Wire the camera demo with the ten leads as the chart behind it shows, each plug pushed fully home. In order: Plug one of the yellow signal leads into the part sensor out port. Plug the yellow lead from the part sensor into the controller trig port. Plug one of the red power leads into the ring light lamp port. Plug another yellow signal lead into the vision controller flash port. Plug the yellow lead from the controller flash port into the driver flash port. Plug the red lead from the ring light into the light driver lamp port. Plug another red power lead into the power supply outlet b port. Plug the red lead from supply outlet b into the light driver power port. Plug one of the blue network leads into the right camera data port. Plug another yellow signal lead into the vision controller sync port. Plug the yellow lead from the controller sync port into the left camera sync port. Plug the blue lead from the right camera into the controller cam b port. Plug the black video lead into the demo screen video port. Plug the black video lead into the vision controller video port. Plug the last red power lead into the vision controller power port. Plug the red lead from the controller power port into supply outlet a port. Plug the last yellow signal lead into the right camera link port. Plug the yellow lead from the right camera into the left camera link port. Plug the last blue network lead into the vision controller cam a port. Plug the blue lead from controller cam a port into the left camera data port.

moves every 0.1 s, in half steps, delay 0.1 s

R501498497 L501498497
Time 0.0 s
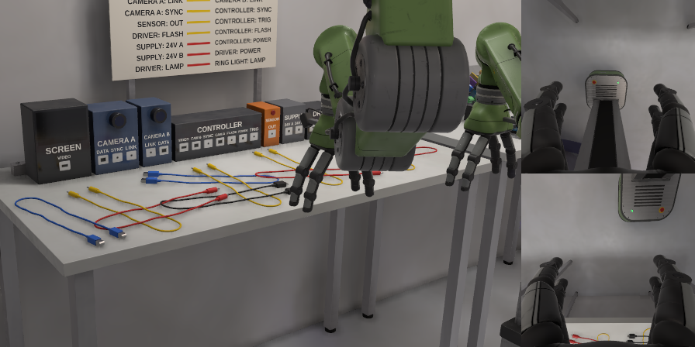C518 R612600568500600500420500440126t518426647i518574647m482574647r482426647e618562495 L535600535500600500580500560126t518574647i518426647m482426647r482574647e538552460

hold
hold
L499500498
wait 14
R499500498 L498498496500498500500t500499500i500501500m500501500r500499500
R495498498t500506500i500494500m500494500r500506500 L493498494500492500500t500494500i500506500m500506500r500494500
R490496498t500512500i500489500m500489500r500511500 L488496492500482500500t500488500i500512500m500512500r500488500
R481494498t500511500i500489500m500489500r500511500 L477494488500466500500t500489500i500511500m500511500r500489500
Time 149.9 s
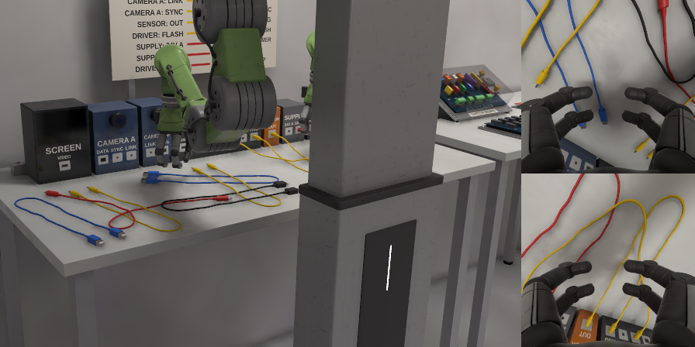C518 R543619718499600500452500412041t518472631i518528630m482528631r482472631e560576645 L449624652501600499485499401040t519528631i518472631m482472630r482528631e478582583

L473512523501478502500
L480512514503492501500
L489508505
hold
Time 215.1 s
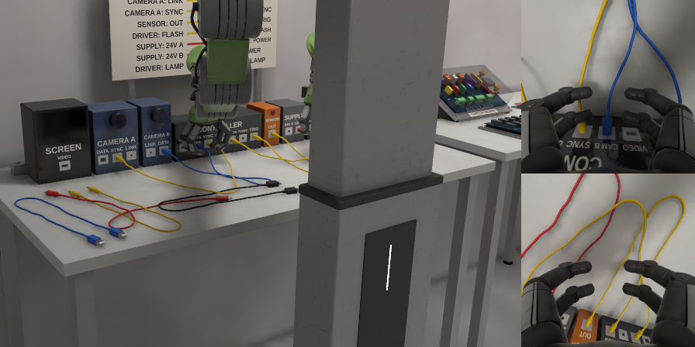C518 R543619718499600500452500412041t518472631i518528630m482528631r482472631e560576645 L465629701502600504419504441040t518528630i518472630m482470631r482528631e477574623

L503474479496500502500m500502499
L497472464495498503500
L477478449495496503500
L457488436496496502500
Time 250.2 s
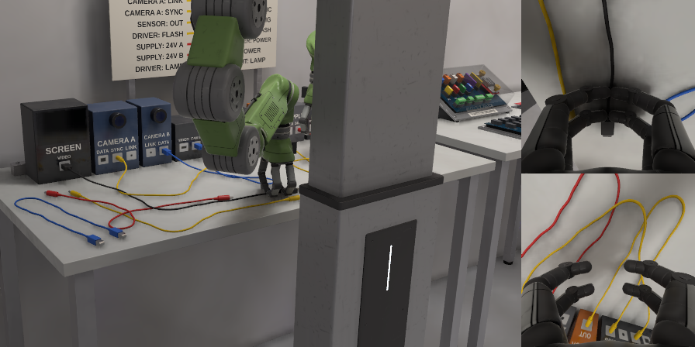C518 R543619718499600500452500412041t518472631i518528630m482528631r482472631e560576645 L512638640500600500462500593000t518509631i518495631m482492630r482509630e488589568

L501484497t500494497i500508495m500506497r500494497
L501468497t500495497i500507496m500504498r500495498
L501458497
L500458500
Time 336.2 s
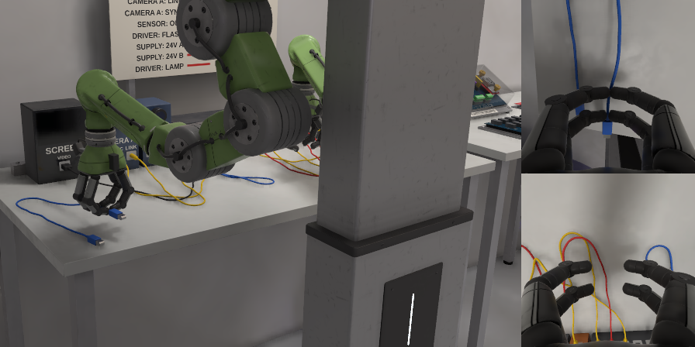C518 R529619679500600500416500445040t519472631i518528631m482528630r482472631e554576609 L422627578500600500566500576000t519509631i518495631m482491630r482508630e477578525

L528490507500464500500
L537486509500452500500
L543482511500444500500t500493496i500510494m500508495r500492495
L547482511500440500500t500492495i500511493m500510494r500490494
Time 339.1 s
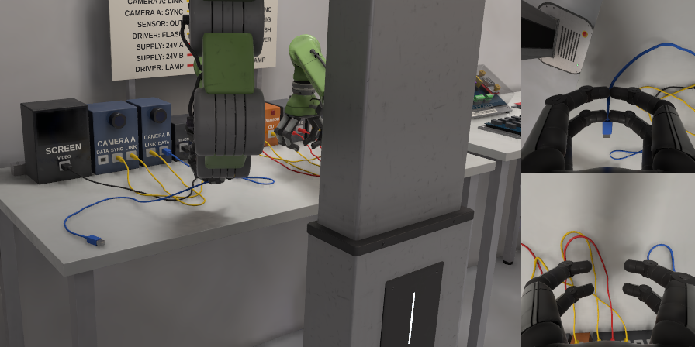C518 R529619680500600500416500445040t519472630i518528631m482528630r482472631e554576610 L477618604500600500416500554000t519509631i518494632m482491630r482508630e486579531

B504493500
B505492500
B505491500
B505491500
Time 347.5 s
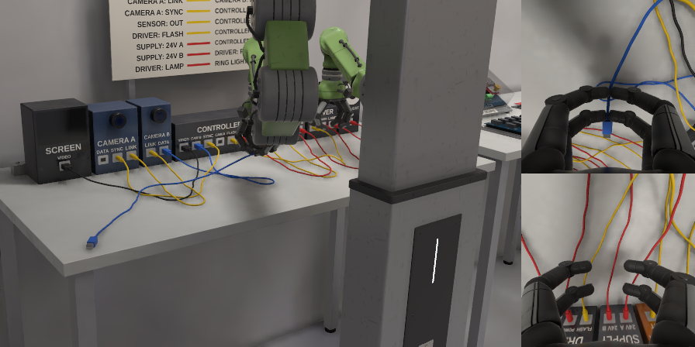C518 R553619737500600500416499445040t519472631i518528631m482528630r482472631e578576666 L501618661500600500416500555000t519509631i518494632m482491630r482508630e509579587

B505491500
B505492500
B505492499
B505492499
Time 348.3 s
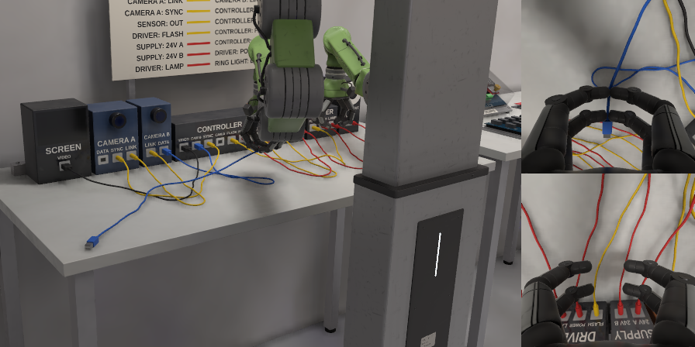C518 R556619744500600500416499445040t519472631i518528631m482528630r482472631e581576673 L504618668500600500416500555000t519509631i518494632m482491630r482508630e512579594

B501498500
hold
B501498500
B502497500
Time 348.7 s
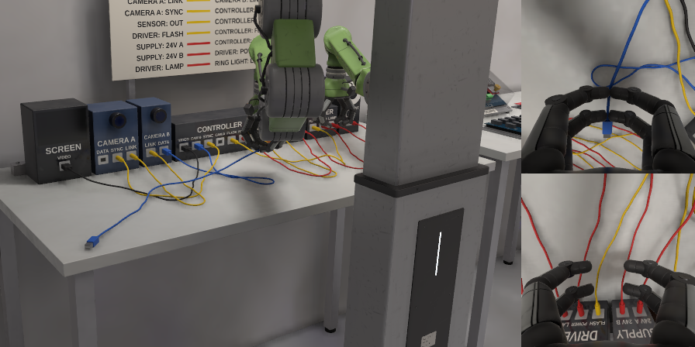C518 R557619745500600500416499445040t519472630i518528631m482528630r482472631e582576675 L505618669500600500416500555000t519509631i518494632m482491630r482508630e513579596

B503496500
hold
hold
hold
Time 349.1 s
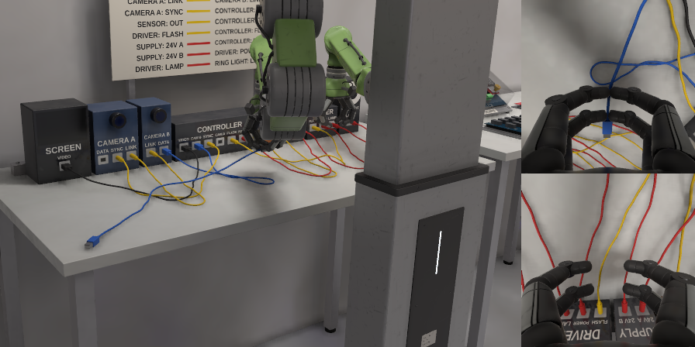C518 R557619747500600499416499445040t519472631i518528631m482528630r482472631e582576676 L505618670500600500416500555000t519509631i518494632m482491630r482508630e513579597

hold
hold
hold
hold
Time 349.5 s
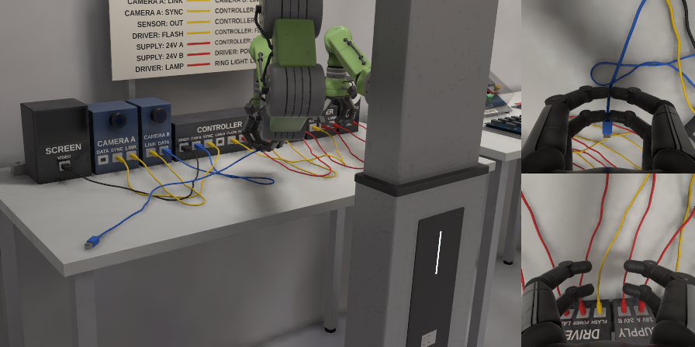C518 R557619746500600500416500445040t519472630i518528631m482528630r482472631e582576676 L505618670500600500416500555000t519509631i518494632m482491630r482508630e513579597

L495498509500492500500
L490494516500480500500e496492520
L481492531500464500500e494484534
L473494546500448500500e489486549
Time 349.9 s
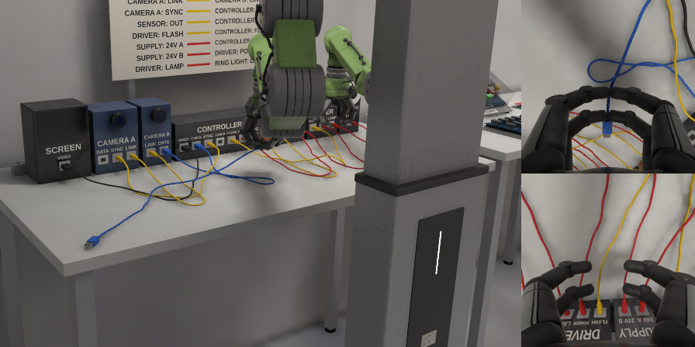C518 R557619746500600500416499445040t519472631i518528631m482528630r482472631e582576676 L504617673500600499411500545000t519509631i518495632m482491630r482508630e513578599

L467500557502436499500t500493496i500511493m500508495r500492495e485490558
L464504565503432501500t500492495i500512492m500510494r500490494e483496563
L465510567503430501500t500491494i500514490m500511493r500489493
L465518569503428501500t500490493i500515489m500513492r500487492
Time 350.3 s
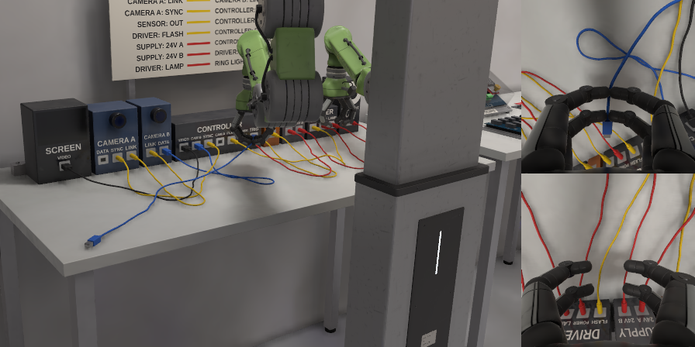C518 R557619746500600500416500445040t519472631i518528631m482528630r482472631e582576676 L496618686500600499400500499000t519509631i518495632m482492630r482508630e510576612

L465524569503430501500t500489493i500516488m500514491r500486491
L464530565503436501500i500517488
L467532557504450500500t500490494i500515490m500512493r500487493
L473528546504468500500t500493496i500511493m500509496r500491495
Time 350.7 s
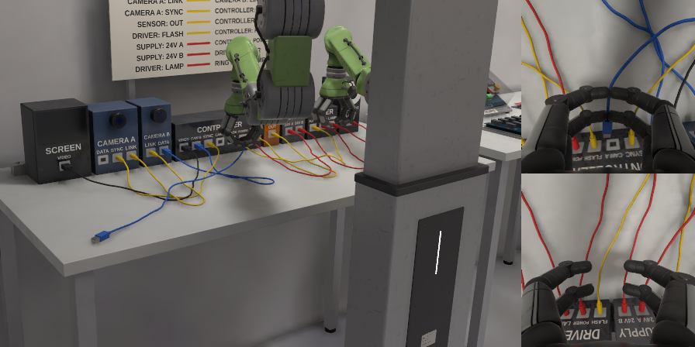C518 R557619746500600500416500445040t519472630i518528631m482528630r482472631e582576676 L488624701500600499413499451000t519508631i518495632m482492630r482508630e505578627

L479522532504484500500t500496498i500507496m500505498r500495498
L485516520t500495497
L490510511
L494502507i500508495
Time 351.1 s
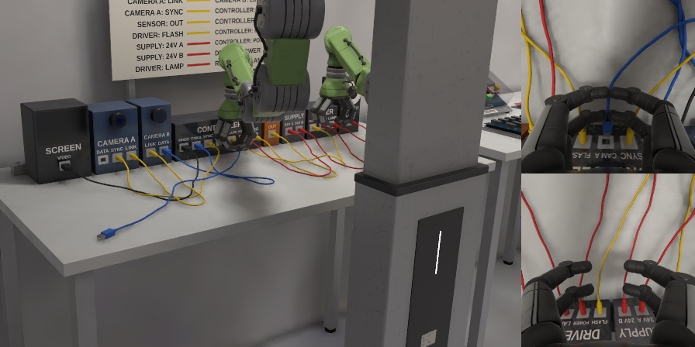C518 R557619746500600500416499445040t519472630i518528631m482528630r482472631e582576676 L484629708500600500418500442000t519508631i518494632m482491631r482508631e502578634

L498500501
L499498498501500502500
hold
hold
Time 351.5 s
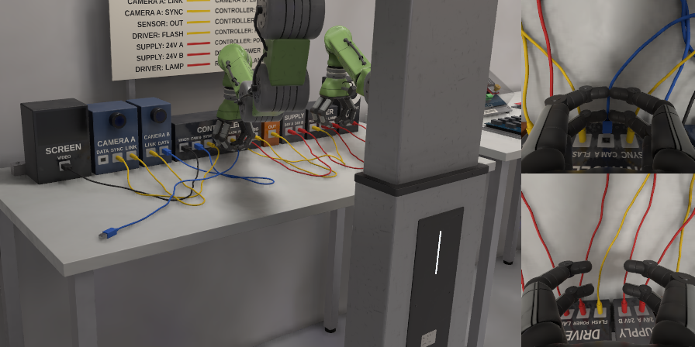C518 R557619746500600500416499445040t519472630i518528631m482528630r482472631e582576676 L484629709500600500418500442000t518508631i518494632m482491631r482508631e502578634

L499498498
L498498501
L499496503502498499500
L497496503
L495496504500498500500
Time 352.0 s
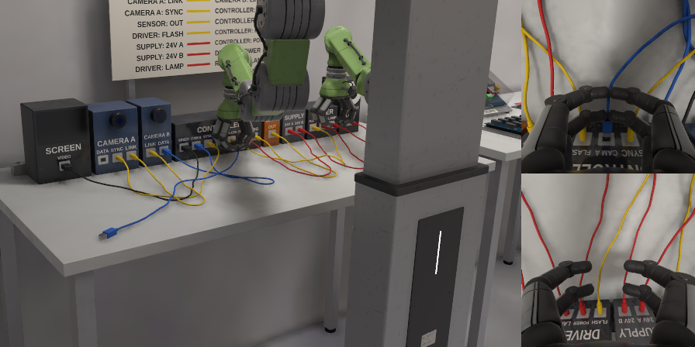C518 R557619746500600500416499445040t519472630i518528631m482528630r482472631e582576676 L483629710500600501419500442000t518508631i518494632m482491631r482508631e502578635

L495496504
L494498505
L494502505503500501500
L493502508
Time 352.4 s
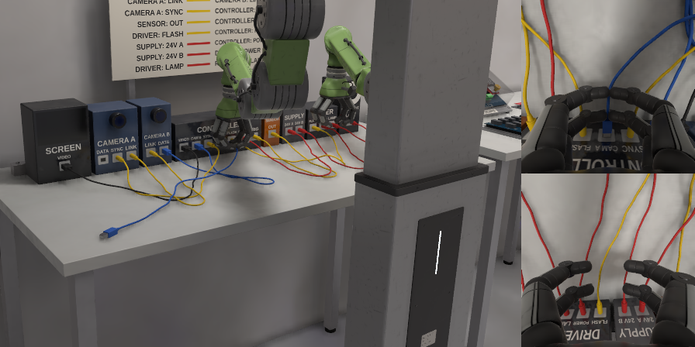C518 R557619746500600500416499445040t519472631i518528631m482528630r482472631e582576676 L482628711500600501419500441000t518508631i518494632m482491631r482508631e501577637

L492500510
L490496511
L491496509
L489494509
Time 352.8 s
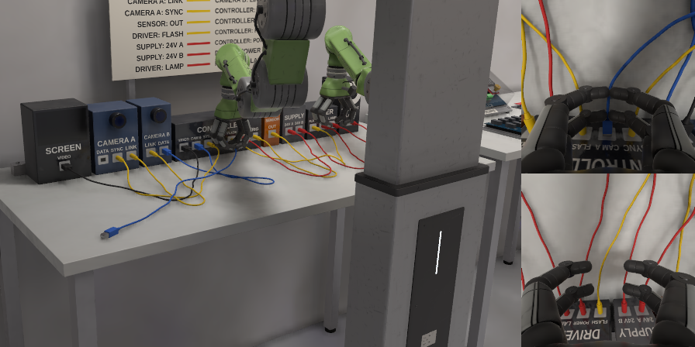C518 R557619746500600500416499445040t519472631i518528631m482528630r482472631e582576676 L482629713500600501419500441000t518508631i518494632m482491631r482508631e501576638

L487494510
L487494510
hold
L495496503
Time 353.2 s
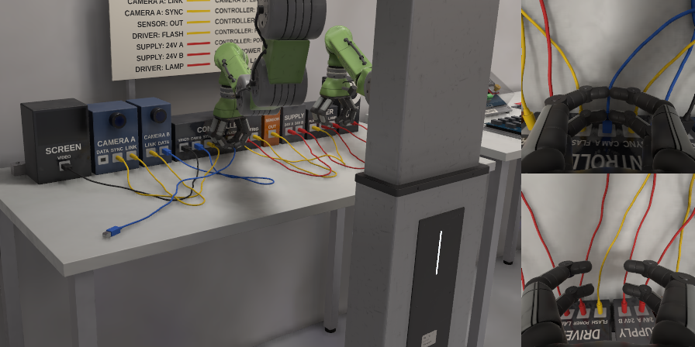C518 R557619746500600500416499445040t519472630i518528631m482528630r482472631e582576676 L481629714500600501419500441000t518508631i518494632m482491631r482508631e500575639

L499498498
L500498496
L501500493
hold
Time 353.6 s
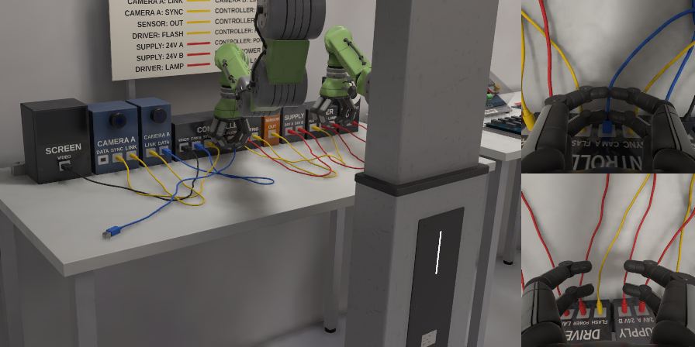C518 R557619746500600500416499445040t519472630i518528631m482528630r482472631e582576676 L481629714499600502419500441000t518508631i518494632m482491631r482508631e500576638

L502500495
hold
hold
Lt500496497i500508495m500505497r500495497
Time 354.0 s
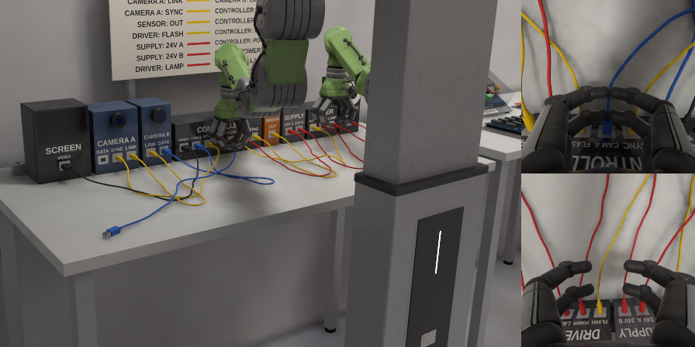C518 R557619746500600500416499445040t519472630i518528631m482528630r482472631e582576676 L481629714499600502419500441000t518508631i518494632m482491631r482508631e501576638

Lt500501498i500501497m500499498r500501498
Lt500511500i500488499m500489500r500512500
Lt500518501i500479499m500482500r500519500
Lt500517502i500480500m500483501r500517501
Lm500486501r500514501
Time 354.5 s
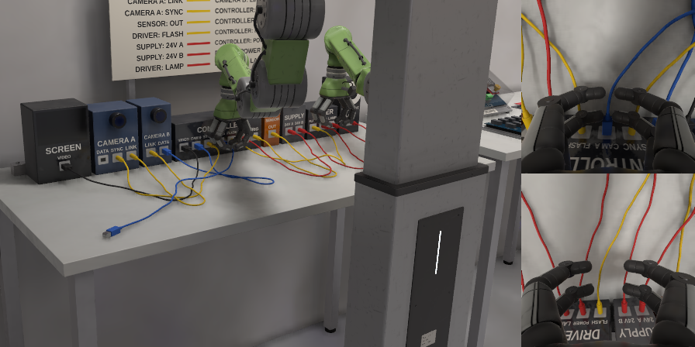C518 R557619746500600500416499445040t519472630i518528631m482528630r482472631e582576676 L481629713499600502419500441018t518519631i518485631m482483630r482517630e501576638

Lm500494500r500508500
Lm500496500r500506500
Lt500499498r500505500
Lm500497501r500504501
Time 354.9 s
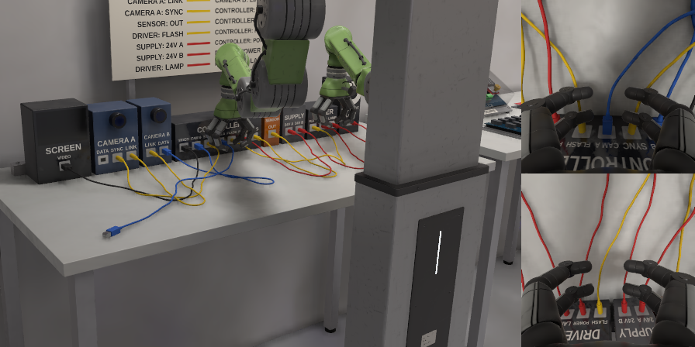C518 R557619746500600500416499445040t519472631i518528631m482528630r482472631e582576676 L481629713499600502419500441040t518529632i518472631m482472630r482529630e501576638

Lr500503501
L500500496
Lr500502501
L500500496r500501501
L501496493r500500502
L504490489m500499501
L507484486m500501500r500499501
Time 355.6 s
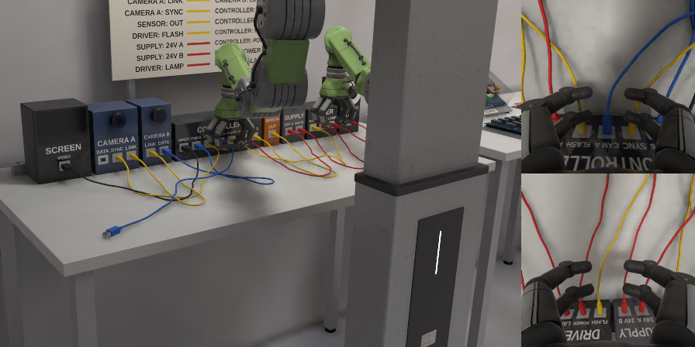C518 R557619746500600500416499445040t519472631i518528631m482528630r482472631e582576676 L481629713499600502419500441039t518528630i518472631m482470631r482530631e501577637

L506476480499496498500m500502500r500498499
L500472467497492499500r500498499
L487476449497484499500
L473484431497474499500
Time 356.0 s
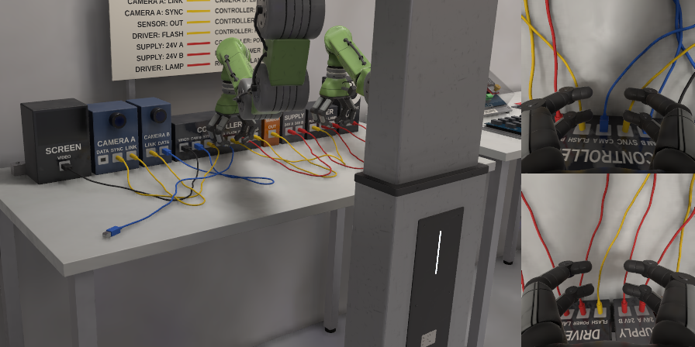C518 R557619746500600500416499445040t519472630i518528631m482528630r482472631e582576676 L482624709499600501421500439039t518528630i518472631m482471631r482529631e502577634

L461492419499466498500
L453496412499462498500
L449496409497462499500
L450496411498460501500
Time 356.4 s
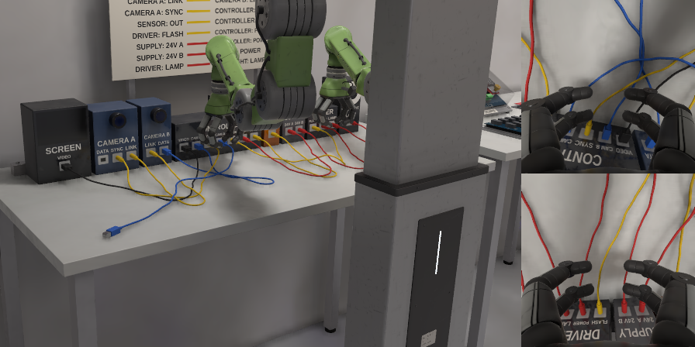C518 R557619746500600500416499445040t519472630i518528631m482528630r482472631e582576676 L475622692500600502437501422039t518528630i518472631m482472631r482529631e500581622

L450498411498460501500
L450498411497460499500
L450498411497460499500
L450498411498460501500
